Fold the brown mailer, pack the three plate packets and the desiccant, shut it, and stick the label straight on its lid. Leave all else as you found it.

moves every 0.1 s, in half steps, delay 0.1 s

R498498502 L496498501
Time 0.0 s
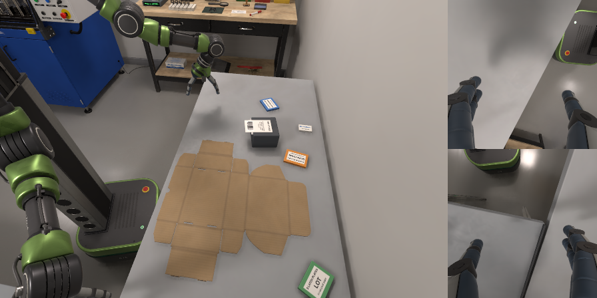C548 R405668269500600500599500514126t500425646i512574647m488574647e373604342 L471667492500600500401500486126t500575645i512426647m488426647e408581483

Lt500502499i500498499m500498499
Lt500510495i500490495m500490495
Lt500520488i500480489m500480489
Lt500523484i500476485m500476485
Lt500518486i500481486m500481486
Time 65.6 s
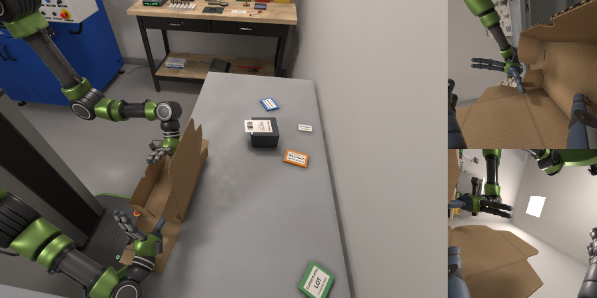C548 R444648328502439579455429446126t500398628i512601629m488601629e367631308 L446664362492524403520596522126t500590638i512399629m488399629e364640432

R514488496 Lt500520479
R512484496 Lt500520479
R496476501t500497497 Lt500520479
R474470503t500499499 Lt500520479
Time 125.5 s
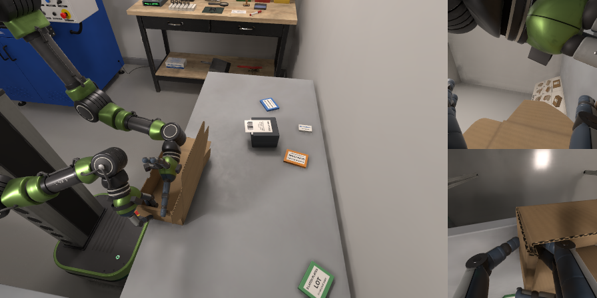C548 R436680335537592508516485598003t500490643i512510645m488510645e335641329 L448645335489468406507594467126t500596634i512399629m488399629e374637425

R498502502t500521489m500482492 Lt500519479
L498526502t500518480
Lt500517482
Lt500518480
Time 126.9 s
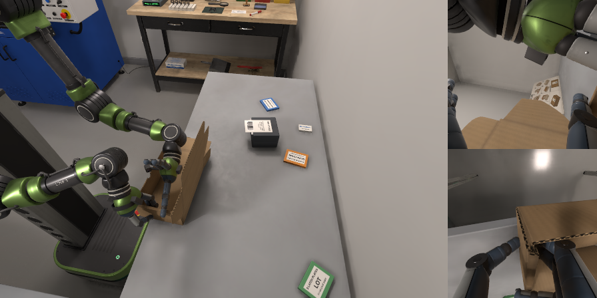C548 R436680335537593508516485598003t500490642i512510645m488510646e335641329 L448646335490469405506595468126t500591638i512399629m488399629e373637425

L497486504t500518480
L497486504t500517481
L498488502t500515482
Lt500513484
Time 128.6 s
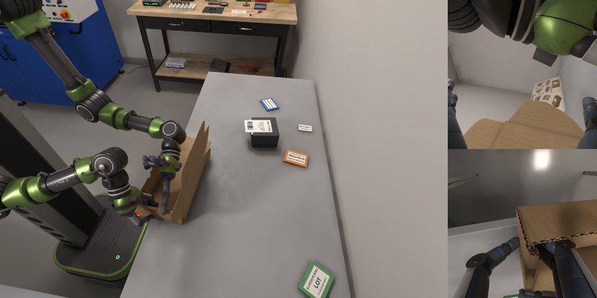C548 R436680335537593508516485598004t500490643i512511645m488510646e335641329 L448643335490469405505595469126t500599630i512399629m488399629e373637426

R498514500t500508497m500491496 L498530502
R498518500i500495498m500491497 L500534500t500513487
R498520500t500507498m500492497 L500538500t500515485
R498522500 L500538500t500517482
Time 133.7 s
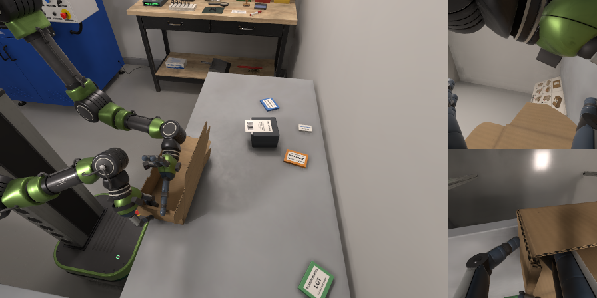C548 R436681335536593508516485598003t500490643i512511645m488510646e335641329 L448642335490469406505595468126t500601629i512399629m488399629e373637426

R500506500t500509496i500493497 L500526502t500509487
R500508500t500508497i500494498m500490496 L500530502t500511486
R500510500i500495498 L498528502t500513484
R498510500t500507497m500491496 L498530502t500514484
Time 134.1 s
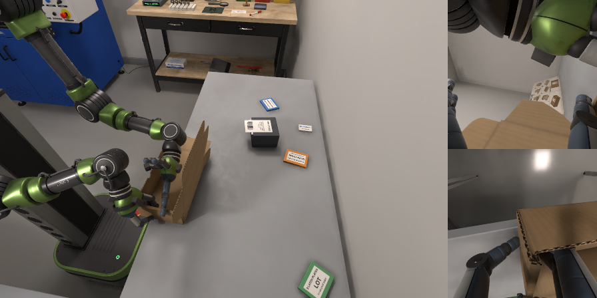C548 R436682335537593508516485598004t500489643i512511645m488510646e335641329 L448645335490469405505595469126t500593636i512399629m488399629e373637426

R498514500 L498538502t500514484
R500514500i500496498 L498542500t500518481
R500516500t500507498 L500540500t500521481
L500536500t500526477
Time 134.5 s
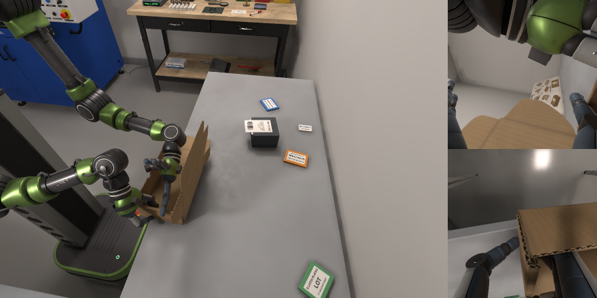C548 R436682335537592508516485598004t500489643i512511645m488510646e335641329 L448647336490469406506595468126t500584641i512399629m488399629e374637425

Rt500507498m500493497 L500532500t500529473
Ri500497499 Lt500533471
R500512500 Lt500530473
L498530500t500526475
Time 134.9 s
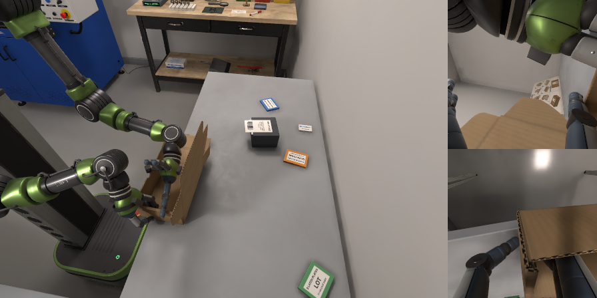C548 R436682335537592508516485598005t500488644i512511645m488510645e335641329 L448647336490468406506594467126t500585641i512399629m488399629e374637425

Lt500524477
Lt500525476
Lt500526476
Lt500524477
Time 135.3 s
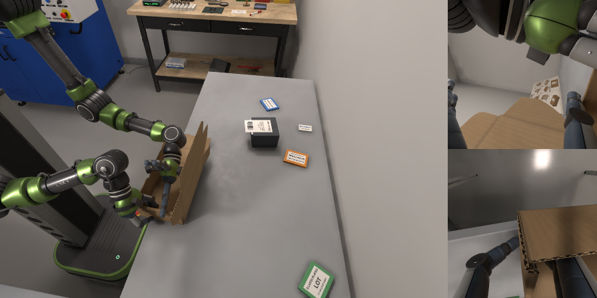C548 R436683335537592508516485598005t500489644i512511645m488510645e335641329 L448648336490468406506594468126t500583643i512399629m488399629e374637425

Lt500525478
Lt500529477
Lt500532476
Lt500534474
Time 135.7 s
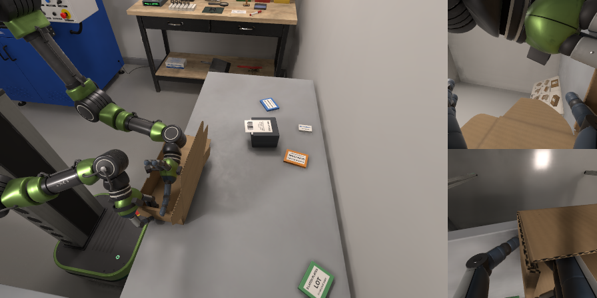C548 R436683335537592508516485598005t500489643i512511645m488510645e335641329 L448648336490468406506594468126t500579640i512399629m488399629e374637425

Lt500535471
Lt500532471
R500510500
Lt500526475
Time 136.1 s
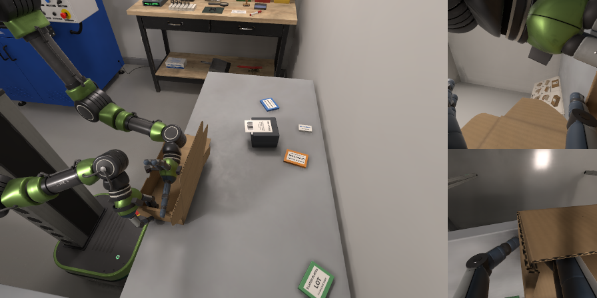C548 R436683335537592508516485598005t500489644i512511645m488510645e335641329 L448647335490468406506594467126t500586640i512399629m488399629e374637425

Lt500525476
Lt500524477
Lt500525477
Lt500524477
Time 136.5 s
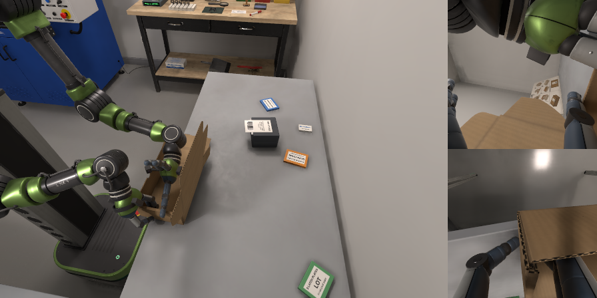C548 R436683335537592508516485598005t500489644i512511645m488510645e335641329 L448648336490468406506594468126t500583643i512399629m488399629e374637425

Lt500524478
Lt500529476
Lt500533475
Lt500535473
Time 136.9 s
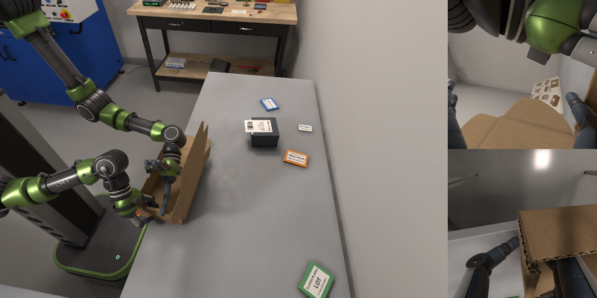C548 R436683335537592508516485598005t500489644i512511645m488510645e335641329 L448648336490468406506594468126t500580641i512399629m488399629e374637425

Lt500534470
hold
Lt500529471
Rt500508497m500494498 Lt500527473
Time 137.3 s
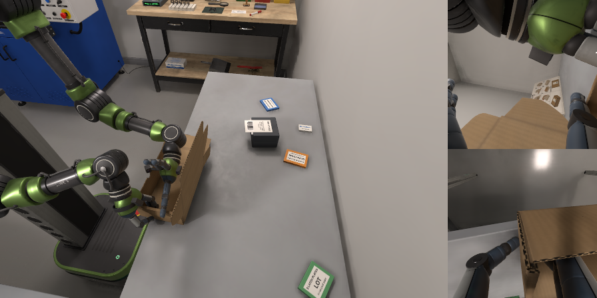C548 R436683335537592508516485598005t500489644i512511645m488510645e335641329 L448647335490468406506594467126t500587640i512399629m488399629e374637425

Lt500526474
Lt500524475
Lt500523476
Lt500523477
Lt500523477
Lt500524476
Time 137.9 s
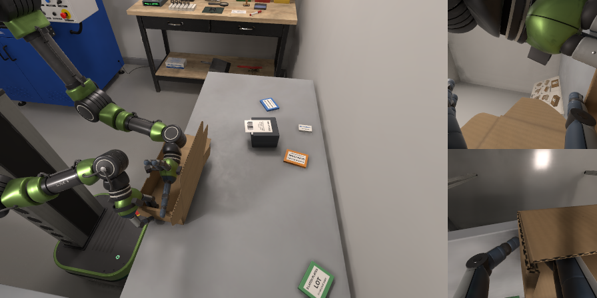C548 R436683335537592508516485598005t500489643i512511645m488510645e335641329 L448648336490468406506594468126t500584642i512399629m488399629e374637425

Lt500526475
Lt500526475
L498526500t500526475
Lt500527475
Lt500527475
Lt500527475
Lt500527475
Lt500527475
Lt500527475
Lt500527475
Lt500527475
Lt500527475
Lt500527475
Lt500527475
Lt500527475
Lt500527475
Lt500527475
Lt500527475
Lt500527475
Lt500527475
Lt500527475
Lt500527475
Lt500527475
Lt500527475
Lt500527475
Lt500527475
Lt500527475
Lt500527475
Lt500527475
Lt500527475
Lt500527475
Lt500527475
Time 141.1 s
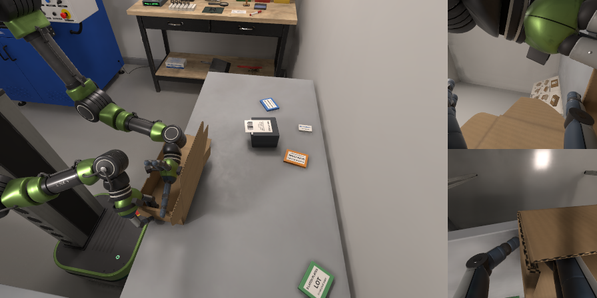C548 R436683335537592508516485598005t500489643i512511645m488510645e335641329 L448648336490469406506595468126t500583643i512399629m488399629e374637425

Lt500527475
Lt500527475
Lt500527475
Lt500527475
L498522500t500527475
L498512502t500527475
L498496502t500527475
L500478502506500501500t500526475
L500464498512500498500t500524476
L499462490524502495500t500521478
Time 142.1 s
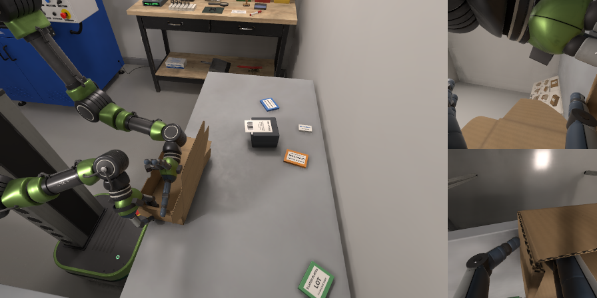C548 R436683335537593508516485598004t500490643i512512645m488511646e335641329 L448647336490470405506595469126t500589639i512399629m488399629e373637426

L498464486533502492500t500517481
L499472480537502489500t500513484
L499482478535500491500t500508491
L500496482525500493500t500506494
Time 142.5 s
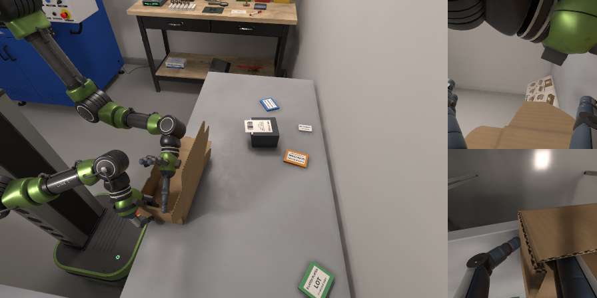C548 R436683335537593508516485598004t500490643i512512645m488512646e335641329 L448642334488484402509598483126t500598632i512399629m488399629e374637425

L499506490t500502497
L500514500
L501518504
L501522508
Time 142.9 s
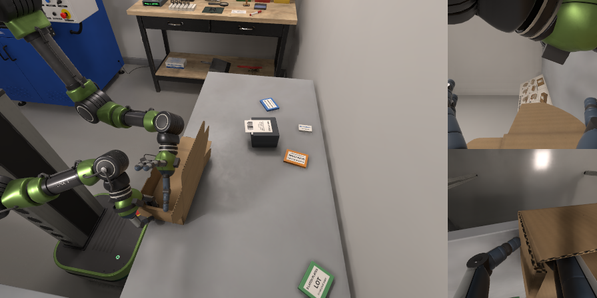C548 R436683335537593508516485598004t500490643i512512645m488512646e335641329 L448641331488495401512599494126t500600629i512399629m488399629e375636423

L501524508t500506495
L499524506t500509493
L499522504t500512490
Lt500515487
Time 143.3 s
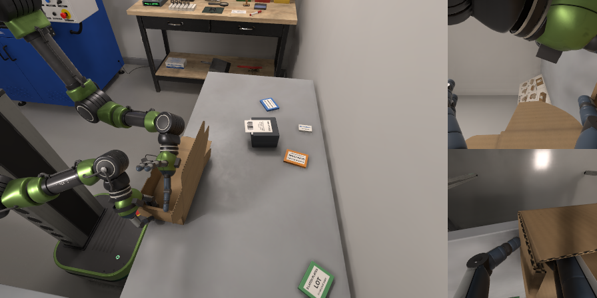C548 R436683335537593508516485598004t500490643i512512645m488512646e335641329 L448643332488495401512599494126t500594634i512399629m488399629e375636424

Lt500517484
Lt500519482
Lt500521480
Lt500522477
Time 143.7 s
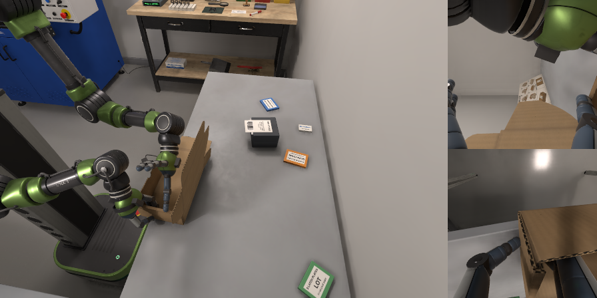C548 R436683335537593508516485598004t500490643i512512645m488512646e335641329 L448643333488495401512599494126t500593635i512399629m488399629e375636424

L500518502t500523475
Rt500504498i500496499m500495499 L500520502t500524473
Rt500503499i500497499m500496499 L500524502
Rt500502499i500498499 L501530504t500522475
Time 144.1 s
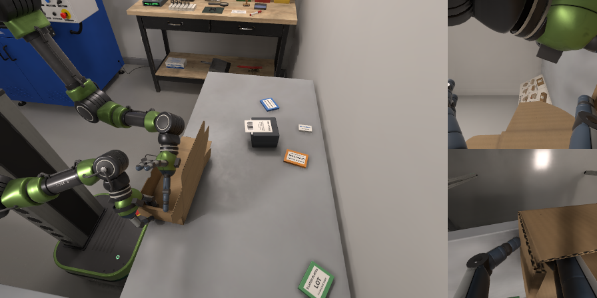C548 R436683335537592508516485598005t500490643i512513645m488512646e335641329 L448643332488494401512599493126t500596634i512399629m488399629e375636424

Rt500502500i500498500m500495499 L501534504t500521477
Rt500502500i500499500 L501538504t500520478
R500508500t500502500m500496499 L501540504t500519479
R500508500t500502500m500497499 L500540502t500519480
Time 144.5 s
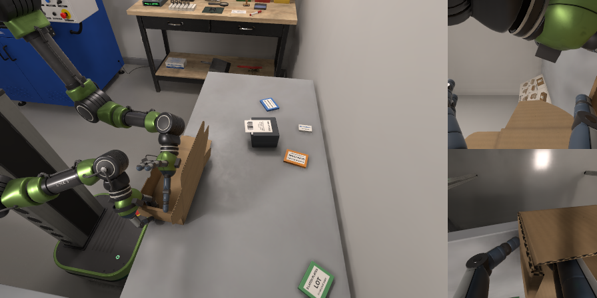C548 R436683335537593508516485598006t500489644i512513646m488511646e335641329 L448644333488494401512599493126t500592637i512399629m488399629e375636424

L500536502t500521477
Ri500500501 Lt500523477
Ri500501501 L498528500t500523477
Lt500523477
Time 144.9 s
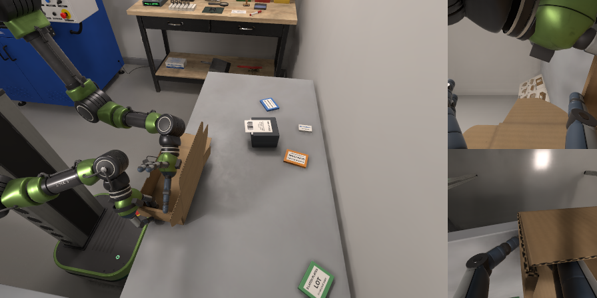C548 R436683335537593508516485598006t500488644i512512646m488511646e335641329 L448646333488494401513599493126t500585641i512399629m488399629e375636424

R500510500m500498500 L498524500t500525475
Lt500525476
Rt500502499 Lt500524478
Lt500525476
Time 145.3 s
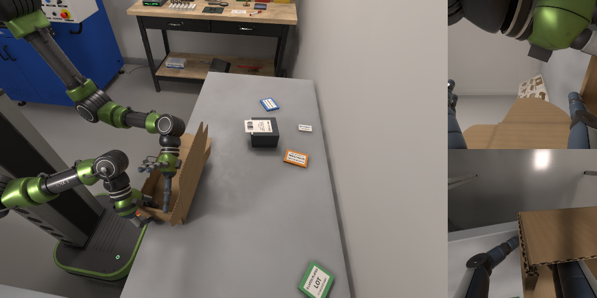C548 R436683335537593508516485598006t500488644i512512646m488511647e335641329 L448646333488495401513599493126t500584641i512399629m488399629e375636424

Lt500526477
Lt500528476
Lt500526476
Lt500525476
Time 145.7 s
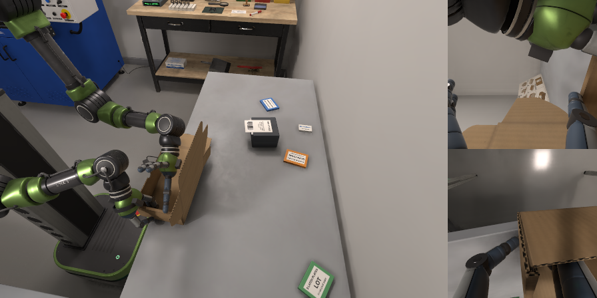C548 R436683335537593508516485598007t500488644i512512645m488511647e335641329 L448646333488495401513599493126t500585641i512399629m488399629e375636424

Lt500524477
Lt500523478
Lt500523479
Lt500526477
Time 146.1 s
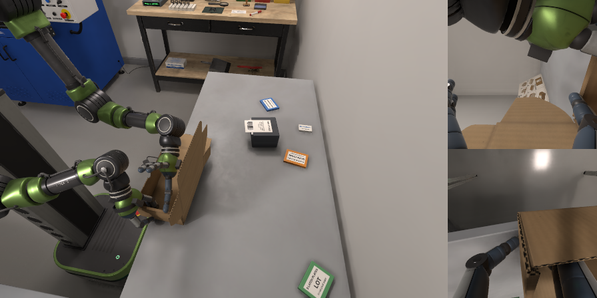C548 R436683335537593508516485598007t500488644i512512645m488511647e335641329 L449646333488495401513599493126t500583638i512399629m488399629e375636424

Lt500528477
Lt500530474
Lt500531471
Lt500528472
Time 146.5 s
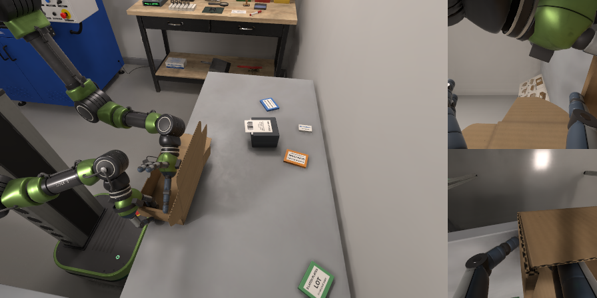C548 R436683335537593508516485598007t500487644i512512645m488511647e335641329 L448645333488494401513599493126t500586641i512399629m488399629e375636424

Lt500526474
Lt500525475
Lt500524476
Lt500523477
Lt500523477
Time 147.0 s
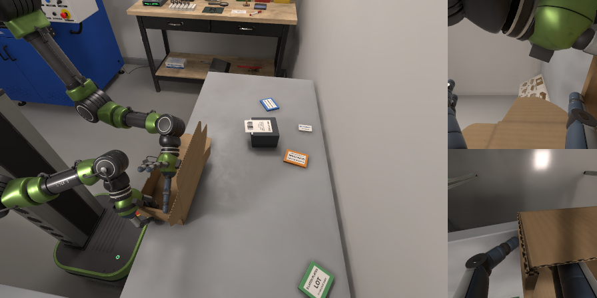C548 R436683335537593508516485598007t500487644i512512645m488511647e335641329 L448646333488494401513599493126t500584642i512399629m488399629e375636424

Lt500526475
Lt500525476
Lt500526476
Lt500526476
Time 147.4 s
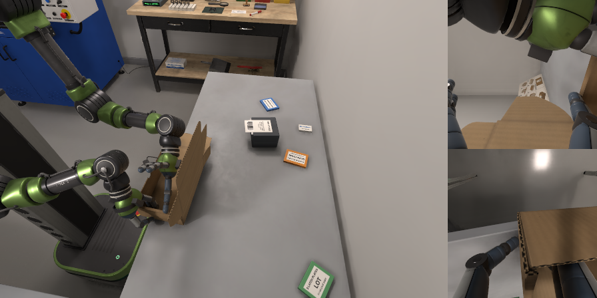C548 R436683335537593508516485598007t500487644i512512645m488511647e335641329 L449646333488494401513599493126t500584640i512399629m488399629e375636424

Lt500528475
Lt500526476
Lt500524477
Rt500503499m500497498 Lt500522479
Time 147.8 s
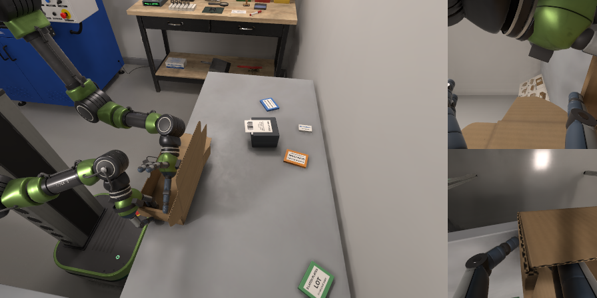C548 R436683335537593508516485598007t500487644i512512645m488511647e335641329 L448646333488494401513599493126t500585642i512399629m488399629e375636424

Lt500522479
Lt500526478
Lt500528477
Lt500530474
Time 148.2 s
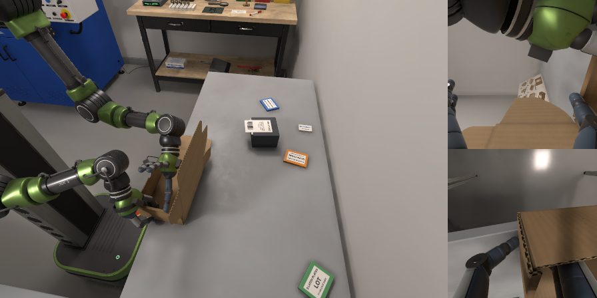C548 R436683335537593508516485598006t500488644i512512645m488510646e335641329 L449646333488495401513599493126t500584641i512399629m488399629e375636424

R500506500t500510496i500496499m500492497 L498518500499502504500t500530471
R500504500t500518491i500488496m500485493 L500514502495502505500t500528472
R500500500t500524486i500483493m500480490 L501502506487502508500t500526474
R500498500t500523487 L501486508475502509500t500524476
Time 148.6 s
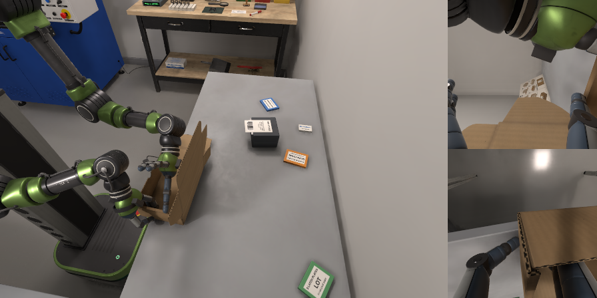C548 R436683335537593508516485598004t500489643i512511645m488510646e335641329 L449645333487492401512599491126t500588639i512399629m488399629e375636424

R500496500 L502472518471504510500t500521478
Rm500480490 L500460530469506506500t500517481
R496494501500498500500 L499454551478508499500t500511486
R492496501500492500500 L495452569488512487500t500508491
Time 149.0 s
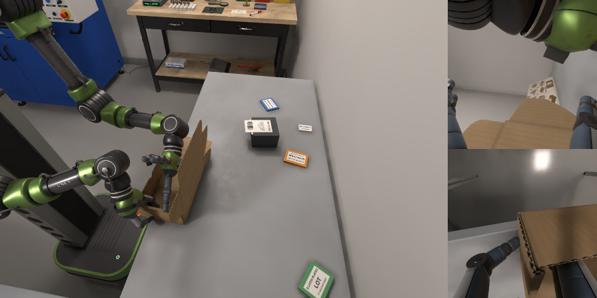C548 R436683335536593508516485598003t500490643i512511645m488510646e335642329 L449640336486477404507597476126t500598632i512399629m488399629e375637425

R488496502500490500500 L494460588499516480500t500502497
R488498502500488498500 L492468594507518475500t500503498
R490500501500490498500 L493476586509516477500
L495484569508512481500
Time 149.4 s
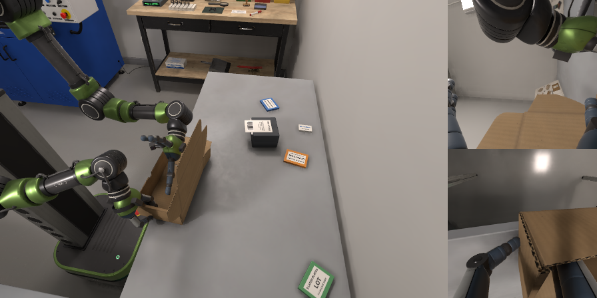C548 R435682335536593510511485598003t500490643i512511645m488509646e334641329 L448634349476479405515596475126t500602627i512399629m488399629e376637428

L496490545504508487500
hold
hold
L496498503
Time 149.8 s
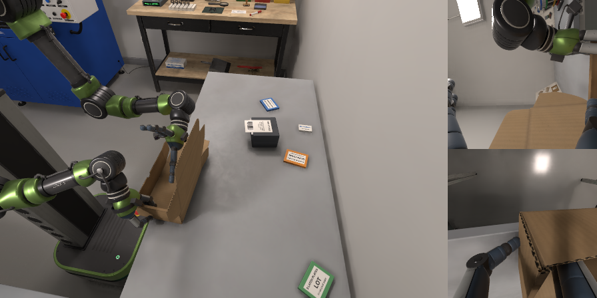C548 R434683335536593511509485598003t500490643i512511645m488509646e332642329 L448633356471483406520595476126t500603627i512399629m488399629e376636430

hold
hold
L498500500
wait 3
Rt500515492i500488495m500486493 L496500515503504496500
Rt500505498i500496499m500496498 L493502535505506489500
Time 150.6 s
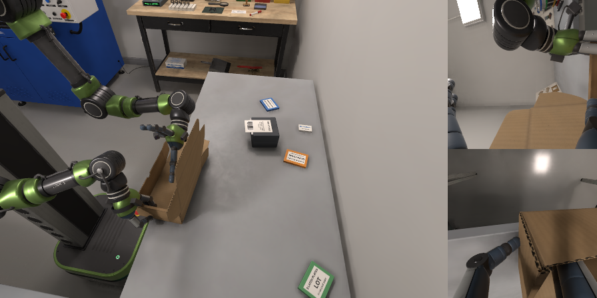C548 R434683335536593511509485598003t500490643i512511645m488509646e332642329 L448633357471483406520595476126t500603627i512399629m488399629e377636430

Rt500499500i500501500m500501500 L489504568509512479500
R496498501t500498500i500502500m500502500 L487508597512516472500
Rt500497500i500503500m500503500 L483512617518520465500
Rt500496500i500504500m500505500 L483514627519522461500
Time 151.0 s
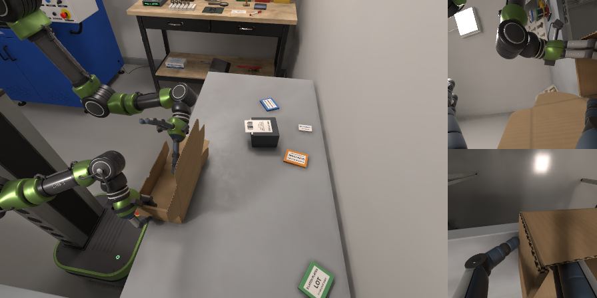C548 R434683335536593511508485599008t500487643i512514646m488512646e332642329 L446634367463491407529593480126t500603627i512399629m488399629e377636432

Rt500484501i500515500m500515500 L484518623519522461500
R498500500t500476502i500522501m500522500 L489520612519524459500
Rt500472502i500526501m500527500 L493522598519526461500
Rt500472501i500527500m500528500 L498524587519526461500
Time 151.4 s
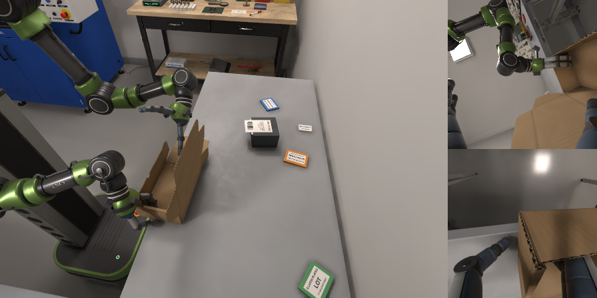C548 R434683335536593511508485599044t500468645i512530647m488529647e332642329 L444637386453510412547587484126t500603627i512399629m488399629e378636436

Rt500472500i500527500m500528500 L501524581519526461500
Rt500470499i500528499m500524500 L500526575519524463500
Rt500463493i500527497m500528497 L500522561516520470500
Rt500460482i500527491m500528491 L500516544513514476500
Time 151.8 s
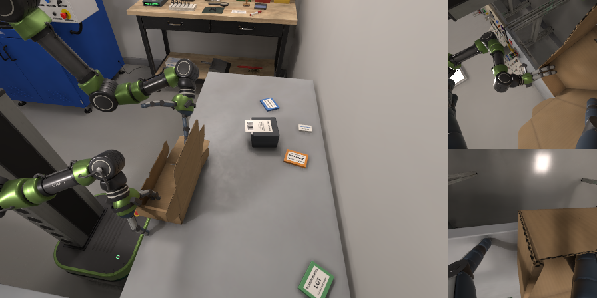C548 R434682336536593510508486599113t500434646i512565647m488563647e332642329 L444642400446529421562577485126t500603627i512399629m488399629e380635439

Rt500463474i500528485m500529486 L501508524
Rt500480484i500529481m500526484 L500504512
Rt500494495i500518488 L499500504502502498500
Rt500503502i500507495
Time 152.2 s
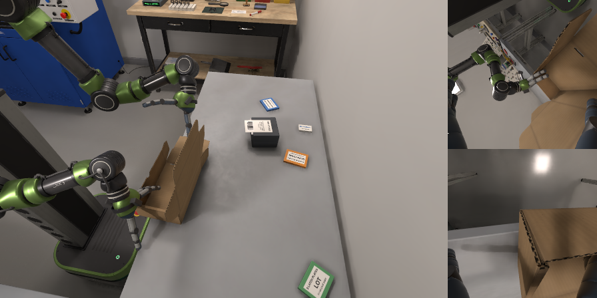C548 R434683335536593511508485599126t500394624i512600631m488597632e332642329 L445644404445536425567573486126t500603627i512399629m488399629e381635440

hold
hold
R498482498499502496500 L509512507
R496464497501502492500 L524528517500498500500
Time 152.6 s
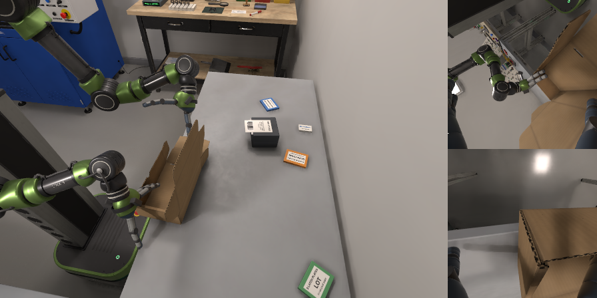C548 R434683335536593511508485599126t500399628i512602628m488602629e332642329 L445644404444537425567573485126t500603627i512399629m488399629e381635440

R495434493502506484500 L546554530500496500500
R493412491503506477500 L566572540500492500500
R493398493504508473500 L581578531
R496394501508508473500 L587576519502494498500
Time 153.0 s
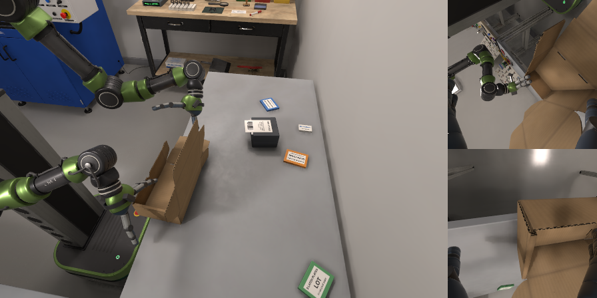C548 R434673334544589511510483598126t500399629i512602628m488602629e330642328 L452652409446536424567573487126t500603627i512399629m488399629e385633441

R503408522518504481500 L587564498502496498500
R512424547527498492500 L577552486
R523438568536492501500 L556534482
R529448581543488506500 L533520488
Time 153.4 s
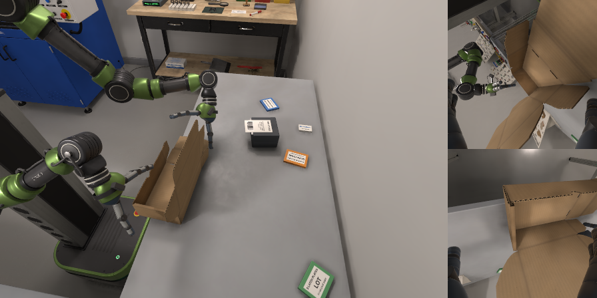C548 R435658339553583518510473596126t500399629i512602628m488602629e329642328 L466662409447536423567573488126t500603627i512399629m488399629e396627443

R532452587546486510500
R532456587548486512500
R534456584548484512500 L500498498
R533460582548484512500
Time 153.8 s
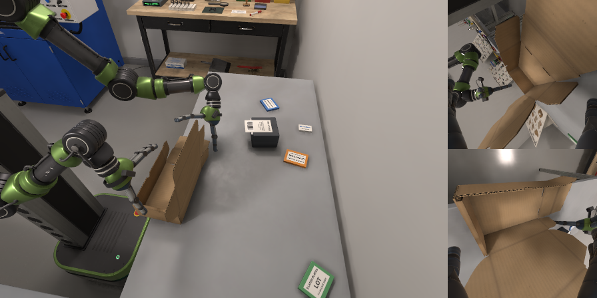C548 R440651353547578541505451587126t500399629i512602628m488602629e340641330 L469664408448536423568573488126t500603627i512399629m488399629e400624443

R534464574548486510500
R531474564547486508500
R524488545549486504500
R514504528548486500500
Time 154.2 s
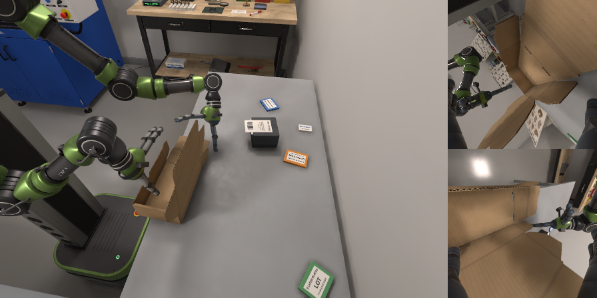C548 R446646365538567564502430572126t500399629i512602628m488602629e350639331 L469664408448537423568573489126t500603627i512399629m488399629e400624443

R508518511550488497500 L496498499
R504526503550490495500
R506530499550490493500
R508534497548490494500
